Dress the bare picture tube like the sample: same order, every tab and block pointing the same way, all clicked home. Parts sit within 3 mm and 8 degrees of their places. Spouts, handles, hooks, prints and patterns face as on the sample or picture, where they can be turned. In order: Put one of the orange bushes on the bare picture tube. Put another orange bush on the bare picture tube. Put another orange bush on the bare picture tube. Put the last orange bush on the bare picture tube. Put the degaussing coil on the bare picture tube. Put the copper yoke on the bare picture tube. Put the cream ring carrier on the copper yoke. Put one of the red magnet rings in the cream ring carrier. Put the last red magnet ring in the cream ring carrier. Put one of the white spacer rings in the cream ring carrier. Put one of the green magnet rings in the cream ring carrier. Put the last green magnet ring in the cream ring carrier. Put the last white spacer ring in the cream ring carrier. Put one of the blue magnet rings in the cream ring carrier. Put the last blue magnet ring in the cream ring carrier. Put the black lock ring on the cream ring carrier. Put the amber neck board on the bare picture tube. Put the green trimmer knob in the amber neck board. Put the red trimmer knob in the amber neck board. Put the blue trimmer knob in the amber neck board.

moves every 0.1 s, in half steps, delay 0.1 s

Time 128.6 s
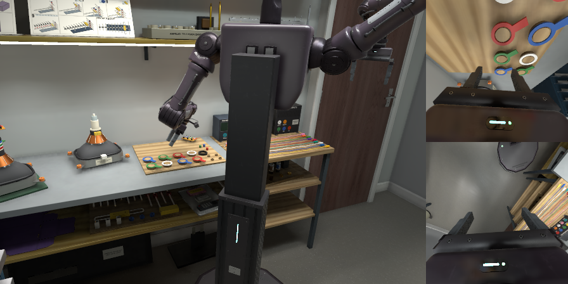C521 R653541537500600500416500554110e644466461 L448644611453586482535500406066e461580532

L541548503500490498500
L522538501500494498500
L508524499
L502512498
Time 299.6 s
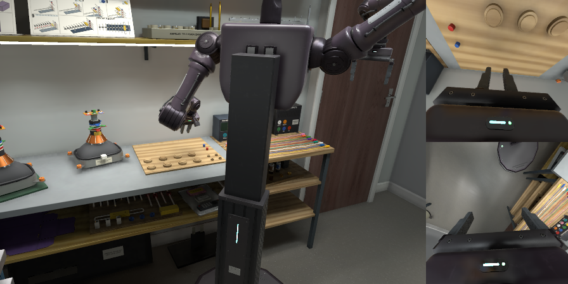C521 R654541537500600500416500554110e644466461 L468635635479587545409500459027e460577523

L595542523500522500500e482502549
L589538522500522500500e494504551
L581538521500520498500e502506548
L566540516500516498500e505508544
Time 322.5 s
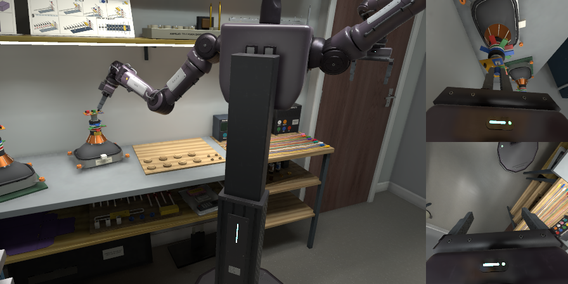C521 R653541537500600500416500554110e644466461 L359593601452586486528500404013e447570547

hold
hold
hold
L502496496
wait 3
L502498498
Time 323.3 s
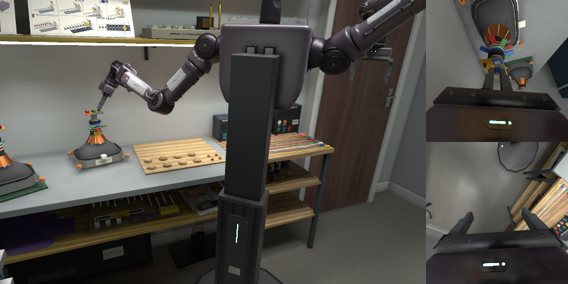C521 R653541537500600500416500554110e644466461 L359593601452586486528500404013e447570547

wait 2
L504502498
L504510498
L502514496
L502512496
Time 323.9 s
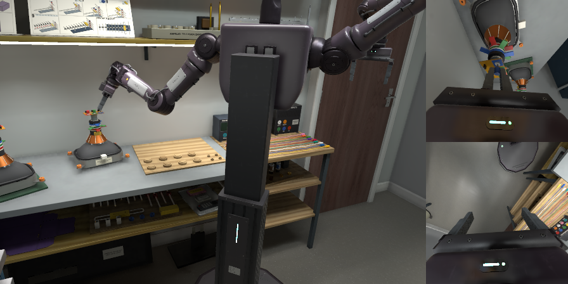C521 R653541537500600500416500554110e644466461 L359595601451586486528500404013e447571546

L502510496
L502512498
L502506498
hold
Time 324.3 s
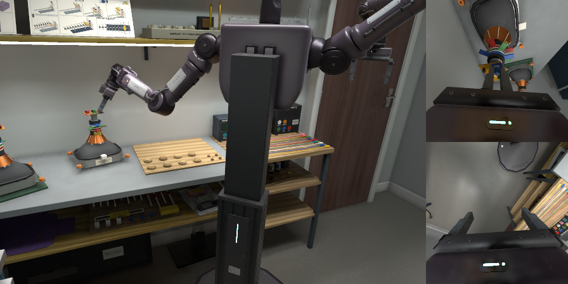C521 R653541537500600500416500554110e644466461 L359597601451586486528500404013e447571546

hold
L502512496
L502520496
L500528496
L500536496
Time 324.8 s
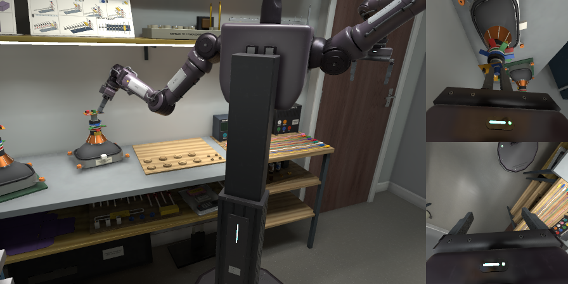C521 R654541536500600501416500554110e644466461 L359597601450586487528501404013e447571545

L500538496
L500536496
L500528496
L500516496
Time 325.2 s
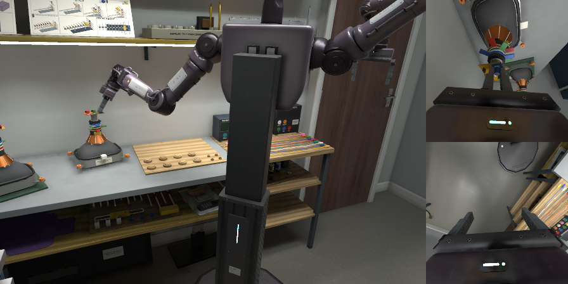C521 R654542536500600501416499554110e645466461 L359597601449585487527502404013e447571545

L502506496
L502496498
L502494498
hold
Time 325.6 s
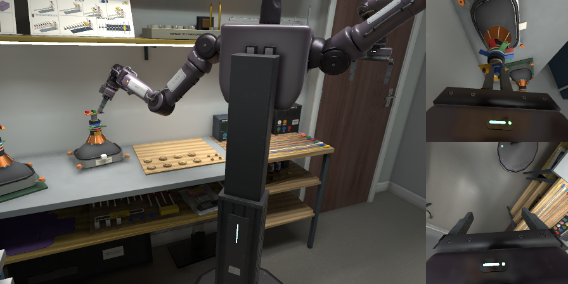C521 R653541537500600500416500554110e644466461 L359597601452586486528500404013e447571546

hold
L502494498500500500510
L502494498500500500509
hold
hold
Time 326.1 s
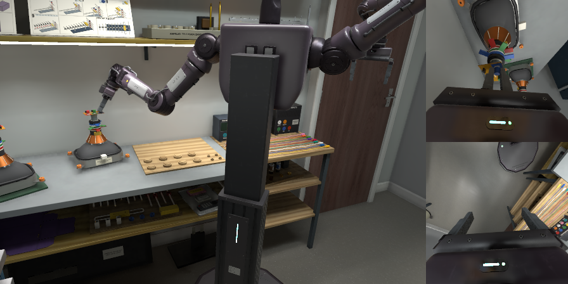C521 R653541537500600500416500554110e644466461 L359597601452586486528500404019e447571546

hold
hold
hold
L502498496
L502498496
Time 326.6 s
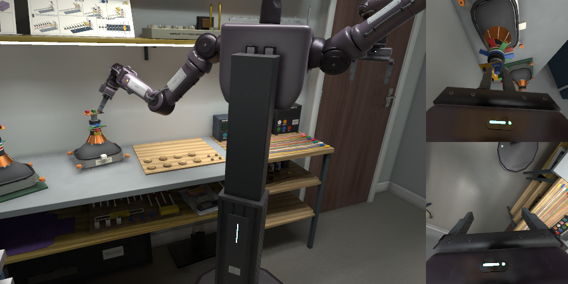C521 R653541537500600500416500554110e644466461 L359596601452586486528500404022e447571546

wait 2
L502490498
L502480498
L505470495
L513468490500504502540
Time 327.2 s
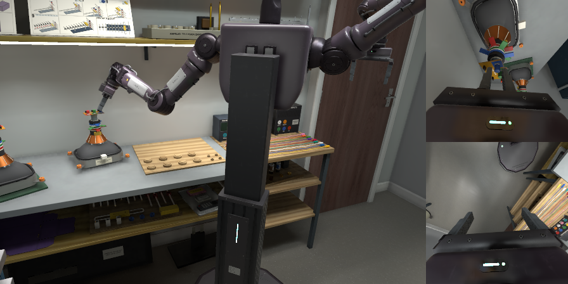C521 R653541537500600500416500554110e644466461 L360594601452586486528500404022e447570546

L530476480500512504540
L547488470498518504540
L562490462499524508540
L575490457499528510540e574546449
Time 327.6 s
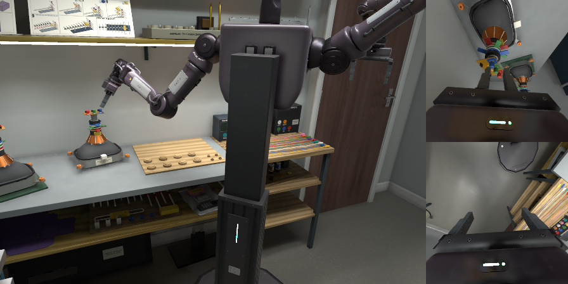C521 R653541537500600500416500554110e644466461 L367589597448585491517500402042e455577538

L581492454499530508540e587544453
L579492456499530508540e594538457
L568494462501526508532
L553496470501522506500
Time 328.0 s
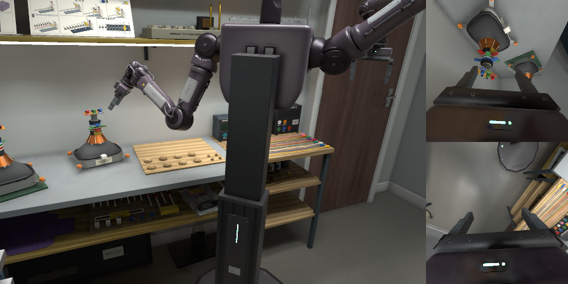C521 R653541537500600500416500554110e644466461 L385587587441580503494500400100e475586529

L536496480500514504500
L521498487500508502500
L507500493
hold
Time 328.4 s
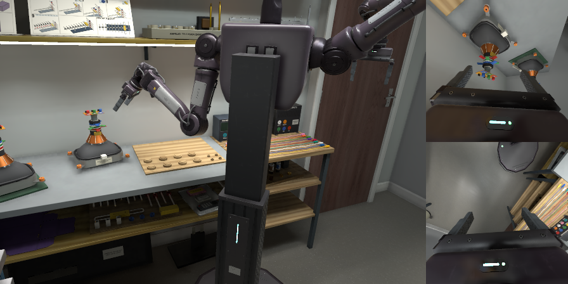C521 R654541536500600500416500554110e644466461 L392587584439579510484500401110e484587528

hold
hold
hold
L498502498
hold
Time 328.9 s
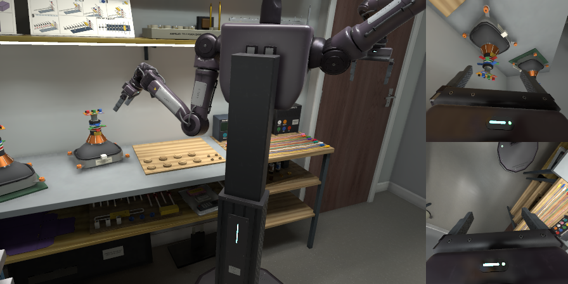C521 R653541537500600500416500554110e644466461 L392587584439579510485500401110e484587528

hold
hold
hold
hold
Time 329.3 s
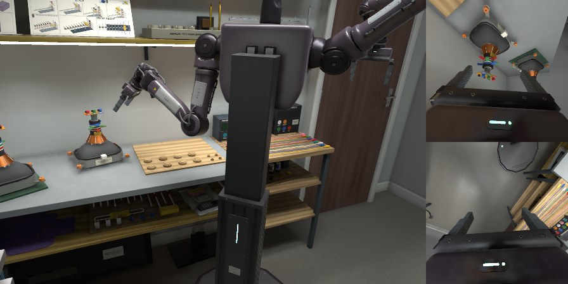C521 R653541537500600500416500554110e644466461 L392587584439579509485500401110e484587528

hold
hold
hold
hold
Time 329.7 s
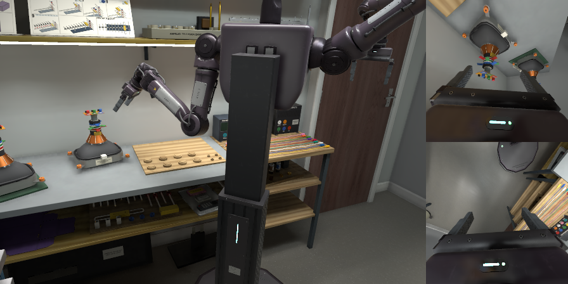C521 R653541537500600500416500554110e644466461 L392587584439579509485500401110e484587528

done
